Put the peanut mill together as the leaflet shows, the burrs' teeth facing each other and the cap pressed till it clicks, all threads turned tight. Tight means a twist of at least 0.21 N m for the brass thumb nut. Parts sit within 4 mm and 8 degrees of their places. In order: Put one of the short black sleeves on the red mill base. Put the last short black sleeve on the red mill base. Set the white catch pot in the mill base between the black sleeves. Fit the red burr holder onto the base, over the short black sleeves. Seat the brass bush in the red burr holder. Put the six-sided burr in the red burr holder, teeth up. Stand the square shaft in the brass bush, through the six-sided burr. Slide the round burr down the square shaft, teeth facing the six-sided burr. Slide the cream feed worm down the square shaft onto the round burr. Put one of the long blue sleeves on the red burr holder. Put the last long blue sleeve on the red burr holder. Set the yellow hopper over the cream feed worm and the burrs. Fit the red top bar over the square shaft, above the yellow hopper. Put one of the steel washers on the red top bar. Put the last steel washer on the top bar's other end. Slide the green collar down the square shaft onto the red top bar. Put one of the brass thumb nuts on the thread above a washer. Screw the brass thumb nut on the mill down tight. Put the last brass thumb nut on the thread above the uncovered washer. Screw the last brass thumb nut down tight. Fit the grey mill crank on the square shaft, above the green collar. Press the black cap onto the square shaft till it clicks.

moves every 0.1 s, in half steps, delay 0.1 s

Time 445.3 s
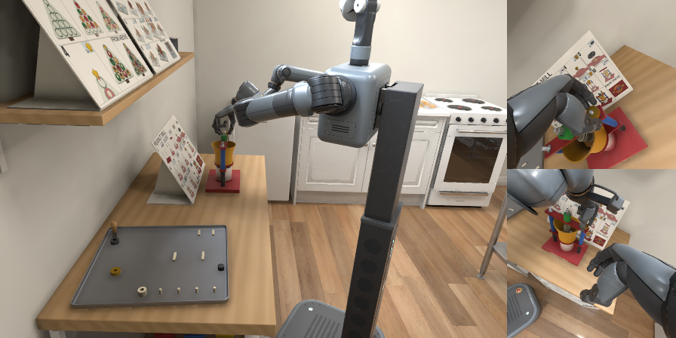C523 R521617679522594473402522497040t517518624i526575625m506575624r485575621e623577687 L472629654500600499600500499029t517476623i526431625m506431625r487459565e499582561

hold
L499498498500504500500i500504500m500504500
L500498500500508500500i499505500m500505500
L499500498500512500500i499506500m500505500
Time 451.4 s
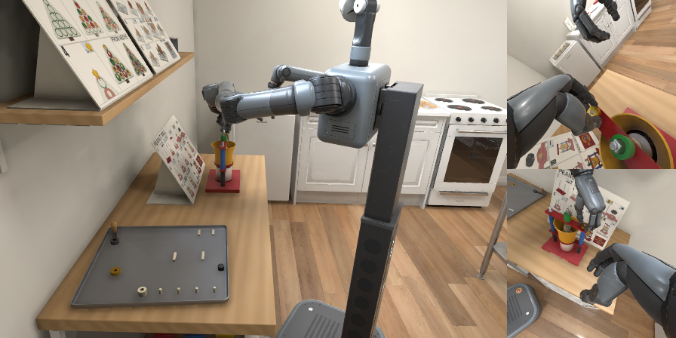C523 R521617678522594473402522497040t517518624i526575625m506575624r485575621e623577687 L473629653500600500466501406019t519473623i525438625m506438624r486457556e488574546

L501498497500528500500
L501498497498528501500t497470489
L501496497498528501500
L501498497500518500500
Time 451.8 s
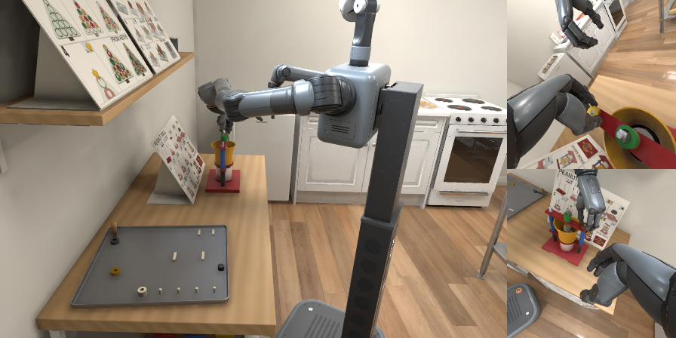C523 R521617678522594473402522497040t517518624i526575625m506575624r485575621e623577687 L473629653500600500448500415019t519473623i525438625m506438624r486457556e490574551

hold
hold
Lt497477492i499513495m500511495
Lt498492498i500504499m500504499
Lt500501500i500499500m500499500
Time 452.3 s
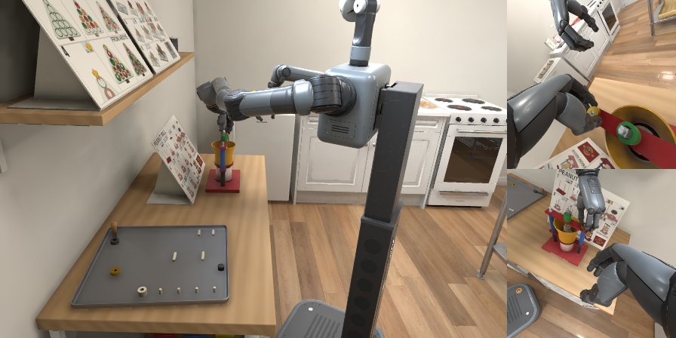C523 R521617678522594473402522497040t517518624i526575625m506575624r485575621e623577687 L473629653500600501444501417019t519473623i525438625m506438625r486457556e491574553

Lt500501500i500499500m500499500
L501498497t499502500i500499500m500498500
Lt499502500i500498500
Lt499505500i501494500m500494500r500501502
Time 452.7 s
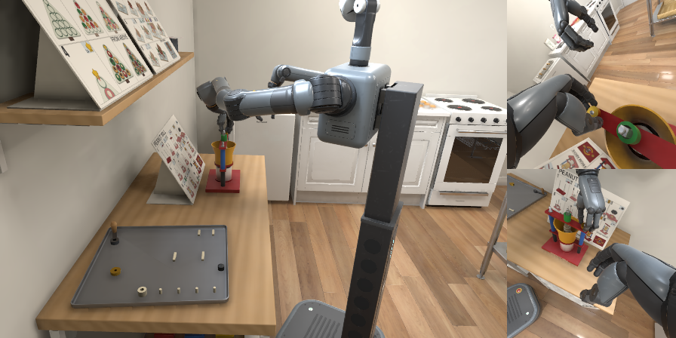C523 R521617678522594473402522497040t517518624i526575625m506575624r485575621e623577687 L473629653500600500444500417024t520476623i525435625m506435625r486457556e491574553

Lt498506500i501491499m500491499r500501505
Lt498503500i501493499r500501505
Li500497500m500497500r500501505
L500498500t499499500r500501505
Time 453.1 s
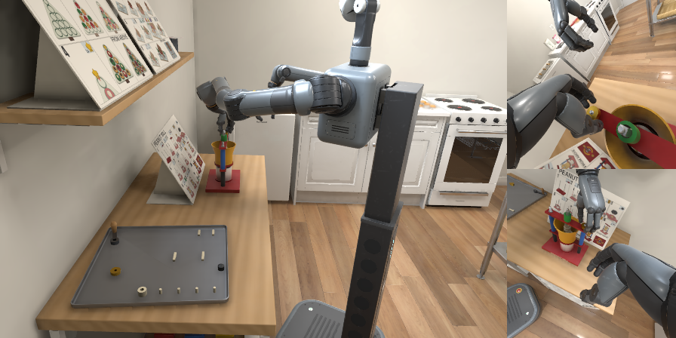C523 R521617678522594473402522497040t517518624i526575625m506575624r485575621e622577687 L473629653500600500443500418037t518480623i526427624m506426624r487458561e491574553

L500490500r500501504
L500482500m500501500r500501503
L500474500r500501502
L500468500
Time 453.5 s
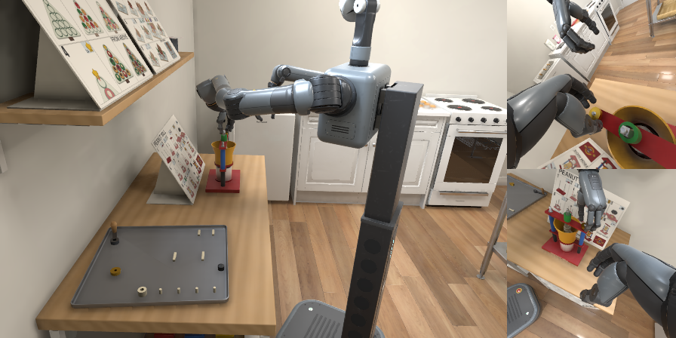C523 R520617678522594473402522497040t517518624i526575625m506575624r485575621e622577687 L473626653500600500443500418036t517480623i526427625m506427625r487459566e491573553

L500478500
hold
hold
L499474498t500502500i500498500m500498500
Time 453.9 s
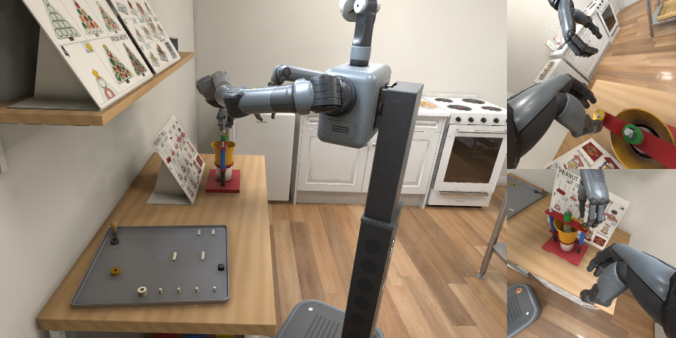C523 R521617678522594473402522497040t517518624i526575625m506575624r485575621e622577687 L473623653500600500443500418036t517480623i526427625m506427625r487460567e491571553

L499448494e489470493
L491430475500492500500m500498500
L484432451500484500500
L471472422500476500500
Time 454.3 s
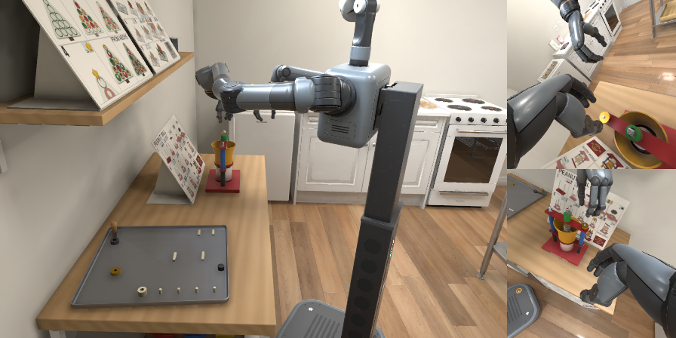C523 R521617679522594473402522497040t517518624i526575625m506575624r485575621e623577687 L472611650500600500447500415039t517481623i526425625m506425625r487460567e488566549

L462516399499470498500
L461538390499468498500
L459540391499468498500e498506382
L461540395499468498500
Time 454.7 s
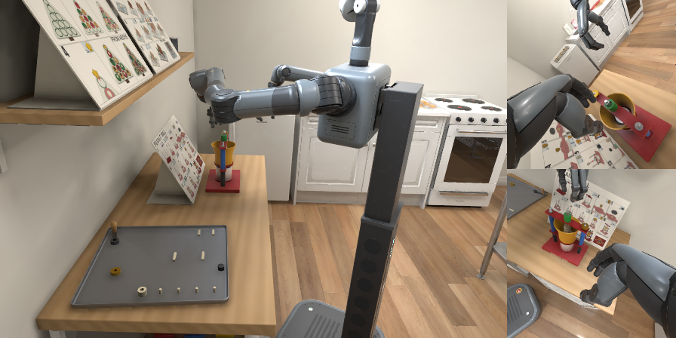C523 R520617678522594473402522497040t517518624i526575625m506575624r485575621e623577687 L463614628500600500467500405040t517481623i526425625m506425625r487460567e483568525

L464538395500468500500
L464536395500468500500
L462538392500466500500
L460540393499466498500
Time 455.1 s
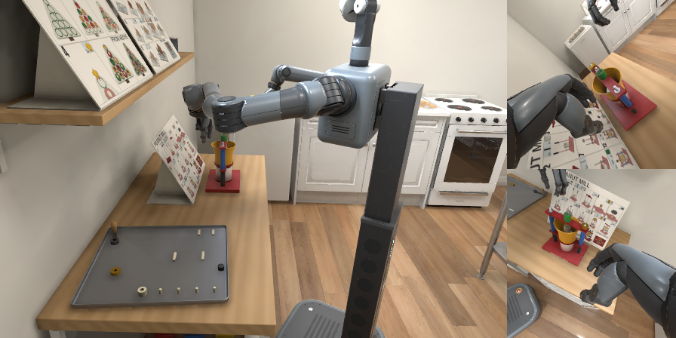C523 R521617678522594473402522497040t517518624i526575625m506575624r485575621e622578687 L455622605500600501492501400040t517481623i526425625m506425625r487460567e486568502

L461538395499468498500e532482426
L460538393498468501500
L461538395498468501500
L461538395500468500500
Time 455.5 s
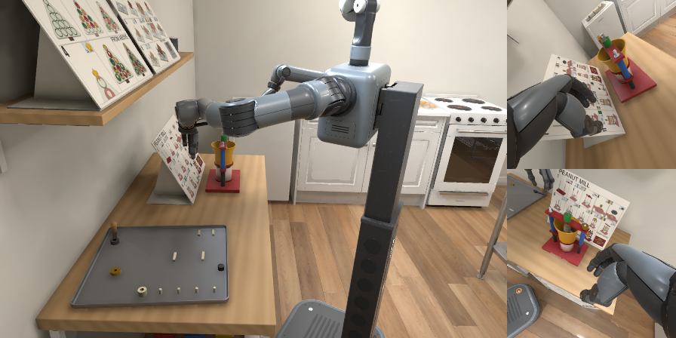C523 R520617678522594473402522497040t517518624i526575625m506575624r485575621e623577687 L446631581500600500518500402040t517481623i526425625m506425625r487460567e494565484

L461538395500468500500
L461538395500468500500
L460538393500466500500
L460538393498466501500
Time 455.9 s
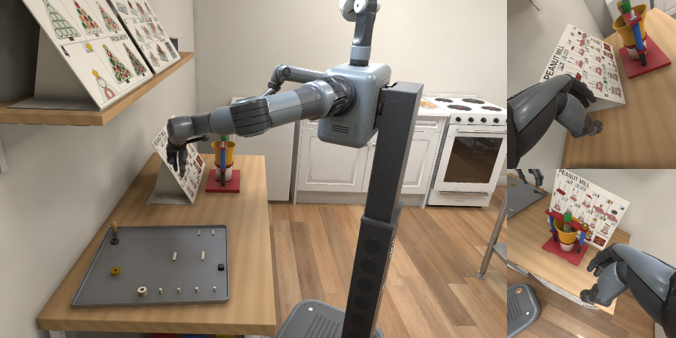C523 R521617678522594473402522497040t517518624i526575625m506575624r485575621e623577687 L437639558500600501542500409040t517481623i526425625m506425625r487460567e501562473

L460538393498468501500e520484479
L461538395500468500500e517484485
L461538395500466500500
L461538395500466500500
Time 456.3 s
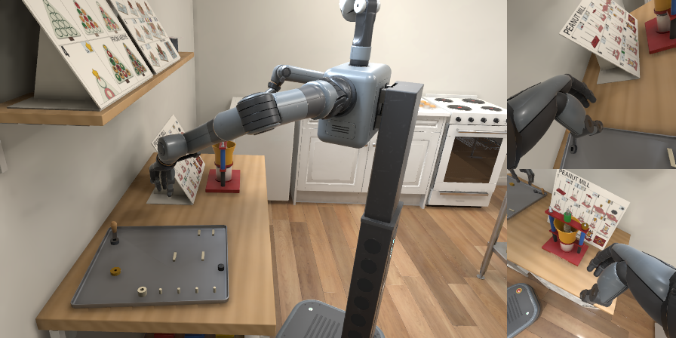C523 R521617678522594473402522497040t517518624i526575625m506575624r485575621e623577687 L428648534500600500563500423040t517481623i526425625m506425625r487460567e506558468

L460538393500468500500
L460538393498468501500
L461538395498468501500
L461538395498466501500
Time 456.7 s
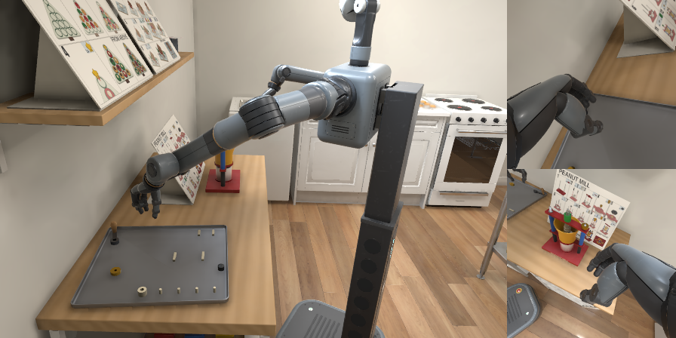C523 R521617678522594473402522497040t517518624i526575625m506575624r485575621e623577687 L420657510500600500581500441040t517481623i526425625m506425625r487460567e508560467

L461536395500466500500
L462538392500466500500
L461536395498468501500
L463536401498470501500
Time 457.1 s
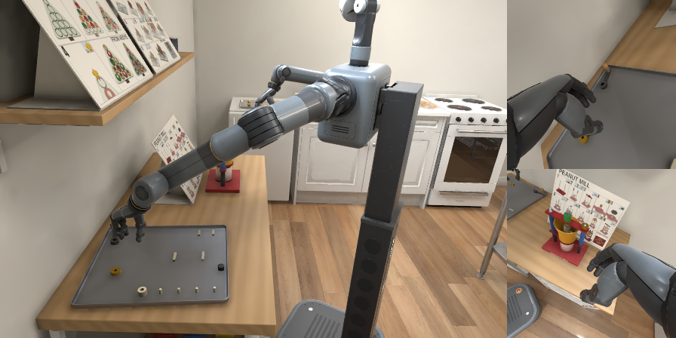C523 R521617678522594473402522497040t517518624i526575625m506575624r485575621e623577687 L411665487501600500593499464040t517481623i526425625m506425625r487460567e508567468

L468532417498474501500
L478530441498482501500
L485528467498490501500
L492518486
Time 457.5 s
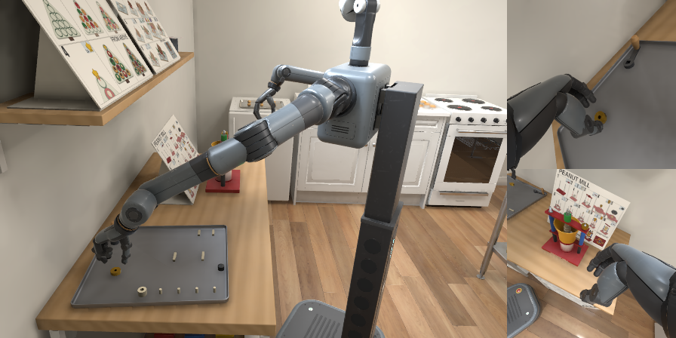C523 R520617678522594473402522497040t517518624i526575625m506575624r485575621e623577687 L405672471500600500598500480040t517481623i526425625m506425625r487460567e505577473

hold
hold
hold
hold
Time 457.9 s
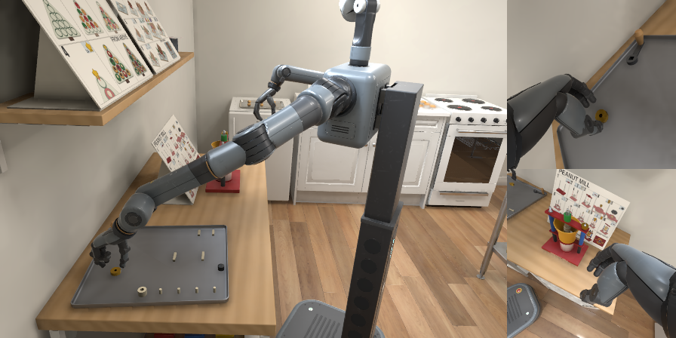C523 R521617678522594473402522497040t517518624i526575625m506575624r485575621e623577687 L404674470500600500598500481040t517481623i526425625m506425625r487460567e504580475

hold
L501512502500498500500
L502522503
L504528502
L501526502503500501500
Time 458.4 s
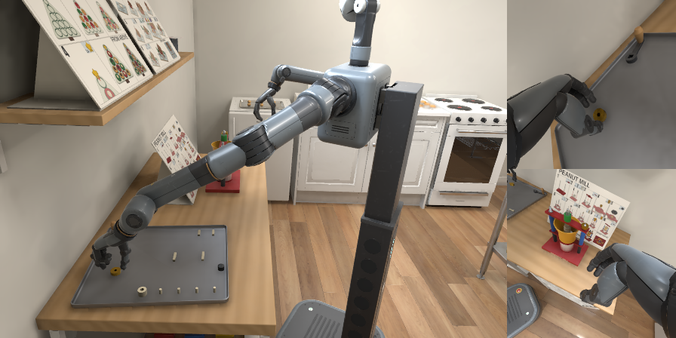C523 R521617678522594473402522497040t517518624i526575625m506575624r485575621e623577687 L405676470500600500598500482040t517481623i526425625m506425625r487460567e504582477

L501522502
L500516500
hold
hold
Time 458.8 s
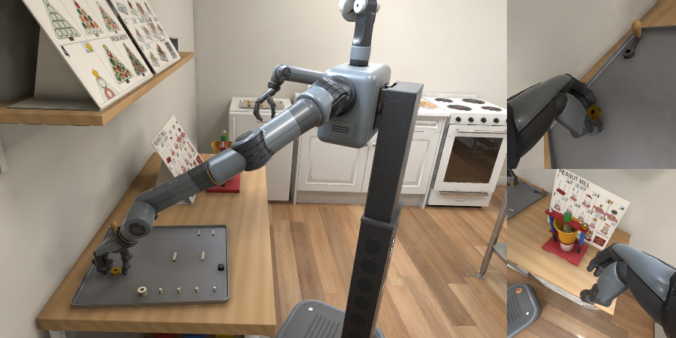C523 R520617678522594473402522497040t517518624i526575625m506575624r485575621e623577687 L405681470500600501598500481040t517481623i526425625m506425625r487460567e503587481

hold
Lt500495500i499506500m500505500
hold
Lt500495500i499506500m500506500
Lt500496500i499506500m500506500
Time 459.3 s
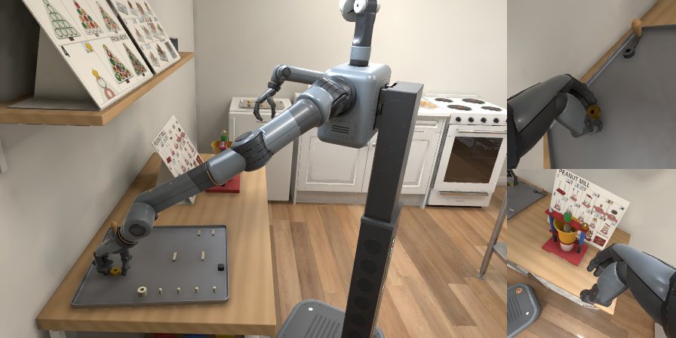C523 R521617678522594473402522497040t517518624i526575625m506575624r485575621e623577687 L405681470500600501598500481033t517479623i526429625m506429625r487460567e503587481

Lt500496500i499506500m500506500
Lt500496500i499507500m500506500
Lt500501500i500502500m500506500
Lt500501500i500501499m500506500
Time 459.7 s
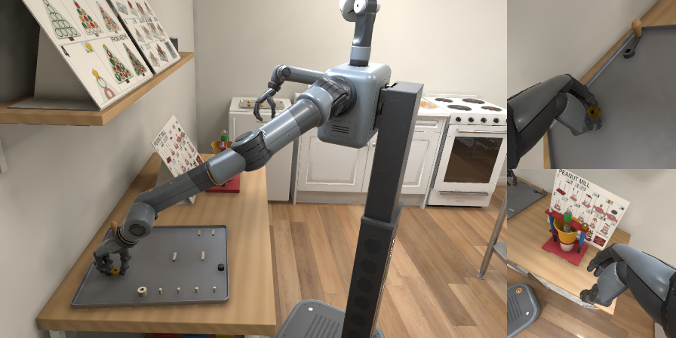C523 R521617678522594473402522497040t517518624i526575625m506575624r485575621e623577687 L405681470500600501598500481024t517475624i525435625m506435625r487460567e503587481

Lt500495499i500505499m500502499
Lt501488498i499507498m500502498r500500498
Lr500500497
Lt501487497i499507498m500503498
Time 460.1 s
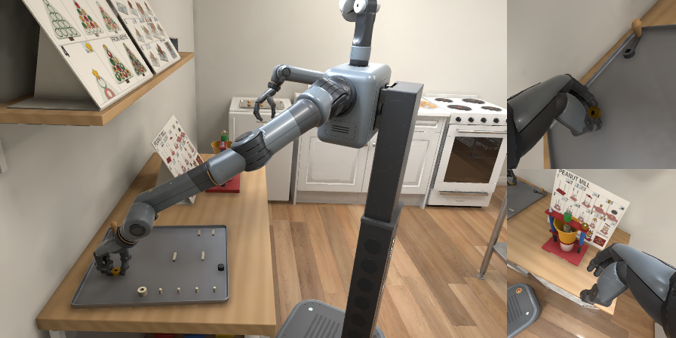C523 R521617678522594473402522497040t517518624i526575625m506575624r485575621e623577687 L405681470500600501598500481022t517476624i525437625m506438625r487460566e503587481

L500498500t502487497r500500497
L500492500m500504498r500500497
L499484498i499508497
L499476498498500501500t502487497r500500497e500470481
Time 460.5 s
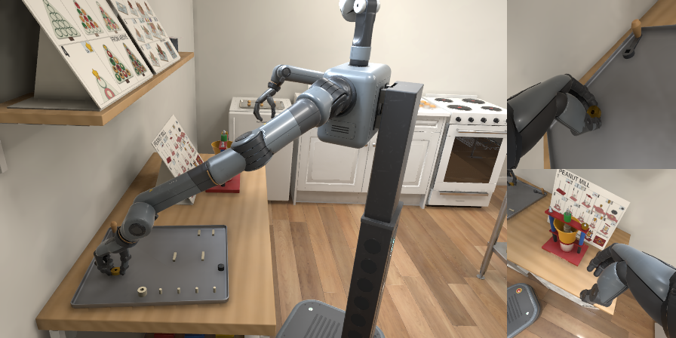C523 R520617678522594473402522497040t517518624i526575625m506575624r485575621e623577687 L405680471500600501598500481021t516475623i525436625m506438624r487460562e503586480

L501474502e499468479
L501474502i499509498r500500497
L503482501t502486497r500499498
L500490500499500498500r500499498
